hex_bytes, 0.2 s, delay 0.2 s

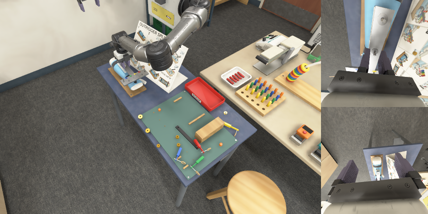R -445 586 1228, 0 100 0, 76 0 64, 94. L -219 782 907, 0 100 0, 81 0 58, 24. Base. Camera 927, 0 80 60, 100 1 0

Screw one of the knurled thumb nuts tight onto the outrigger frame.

80080080080080080000069B7737837B77E865CA75800800800
